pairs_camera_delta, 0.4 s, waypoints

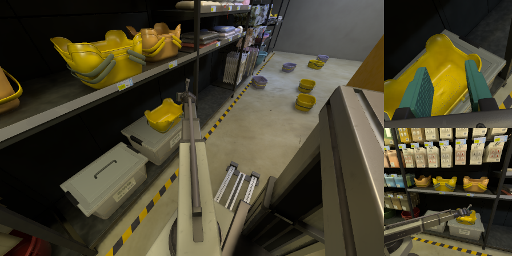R -78 -226 1009, -33 -29 90, 94 -9 32, 42. Base. Head -57 41. Camera 1202, 0 -76 -65

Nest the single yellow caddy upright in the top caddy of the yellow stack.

position x=+0 y=+80 z=+69 rotation rx=+0.6 ry=-0.1 rz=+0.2
